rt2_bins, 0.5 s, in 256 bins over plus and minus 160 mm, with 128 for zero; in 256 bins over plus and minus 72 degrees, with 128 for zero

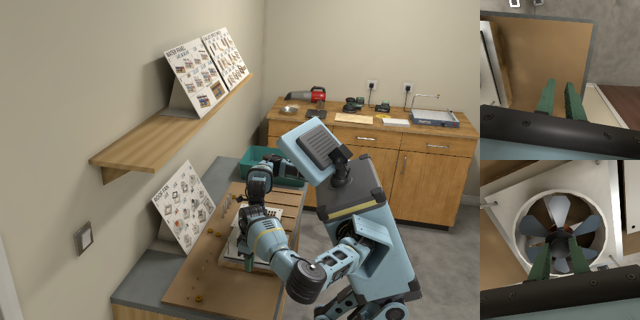R 431 -20 124, -1 1 -100, -23 -97 -1, 28. L 428 281 182, 1 1 -100, 29 96 1, 17. Base. Camera 330 1455 1141, 11 -90 -42, -99 -12 2

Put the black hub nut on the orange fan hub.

0 128 128 128 127 129 28 255 128 128 128 128 128 128 215 128 128 128
